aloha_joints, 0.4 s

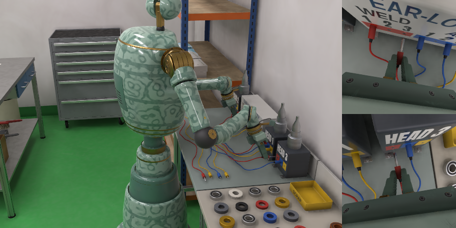R joints 8 38 -21 110 48 -108 70, 419 -365 66, 31 -29 -91, -18 -95 25, 12. L joints 33 13 -44 88 48 -99 61, 511 90 67, 36 -7 -93, -20 -98 -1, 12. Torso joints 393. Base. Camera -472 -1634 908, 30 87 -39, 94 -33 0
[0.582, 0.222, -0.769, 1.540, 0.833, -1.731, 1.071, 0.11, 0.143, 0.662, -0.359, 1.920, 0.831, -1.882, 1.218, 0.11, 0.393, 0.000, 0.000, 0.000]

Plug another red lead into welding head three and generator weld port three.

[0.628, 0.189, -0.776, 1.427, 0.810, -1.653, 1.021, 0.00, 0.207, 0.640, -0.379, 1.824, 0.811, -1.833, 1.170, 0.00, 0.393, 0.000, 0.000, 0.000]
